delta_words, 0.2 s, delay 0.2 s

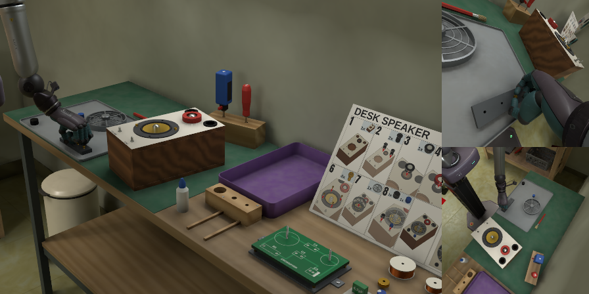R -443 808 1703, 5 100 -1, 99 -5 -13, 2, tips 18 33 106, 19 56 107, 7 43 74, -10 40 65, -22 39 59. Base. Camera 821, 0 43 90, 100 -1 0

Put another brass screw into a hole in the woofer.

R up 8 tipaway 0 close 2t500502500i500499500m499500501r500500501l500500500 B500500500
